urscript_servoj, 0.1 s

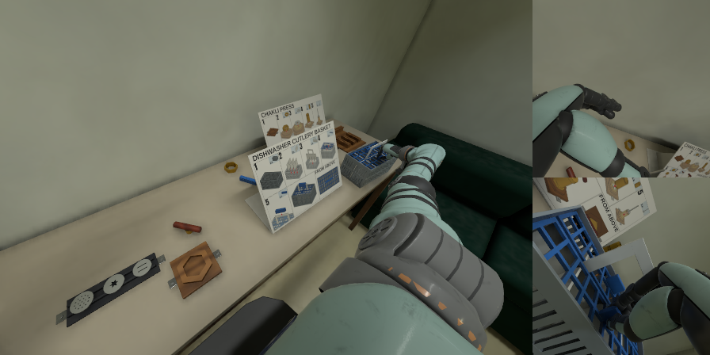R joints 17 62 90 26 65 -73 -77, 261 -867 961, 29 -39 -87, 92 -13 36, 0, tips 10 34 103, 18 45 106, 2 48 106. L joints 87 78 -45 117 110 -56 138, 457 92 1364, 7 -97 -22, -90 -15 40, 81, tips 13 10 103, 18 -89 104, 3 -89 105. Torso joints 309. Base. Head -38 42. Camera 88 -47 1442, 54 -46 -70, -61 -79 4
servoj([0.3031, 1.0881, 1.5777, 0.4461, 1.1258, -1.2659, -1.3380]) # right
rq_move(255) # right
set_thumb([0.010, 0.034, 0.103]) # right
set_index([0.018, 0.045, 0.106]) # right
set_middle([0.002, 0.048, 0.106]) # right
servoj([1.5176, 1.3687, -0.7915, 2.0433, 1.9229, -0.9747, 2.4049]) # left
rq_move(0) # left
set_thumb([0.013, 0.010, 0.103]) # left
set_index([0.018, -0.089, 0.104]) # left
set_middle([0.003, -0.089, 0.105]) # left
set_torso([0.309])
set_base([0.000, 0.000, 0.0000])
set_head([-0.6627, 0.7325])

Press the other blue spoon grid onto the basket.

servoj([0.3045, 1.0660, 1.5746, 0.4947, 1.1271, -1.2961, -1.3055]) # right
set_thumb([0.019, 0.070, 0.081]) # right
set_index([0.015, 0.016, 0.090]) # right
set_middle([0.004, 0.032, 0.097]) # right
servoj([1.5211, 1.3663, -0.7923, 2.0409, 1.9235, -0.9775, 2.4063]) # left
